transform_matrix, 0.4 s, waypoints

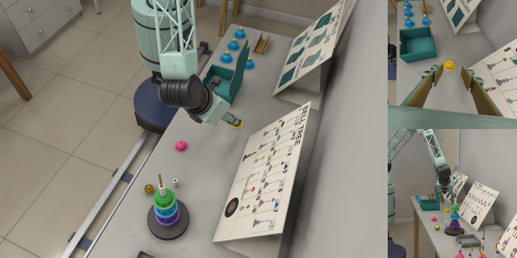R 523 -514 110, 26 56 -79, 91 -41 1, 62. Base. Camera 679 -1186 935, -24 55 -80, 92 39 -1
matrix: 0.322 0.910 0.260 0.523 0.720 -0.414 0.557 -0.514 0.614 0.007 -0.789 0.110; gripper: 0.062
base: 0.000 0.000 0.000

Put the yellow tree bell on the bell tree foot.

matrix: 0.133 0.986 0.101 0.538 0.774 -0.166 0.612 -0.464 0.620 -0.003 -0.785 0.086
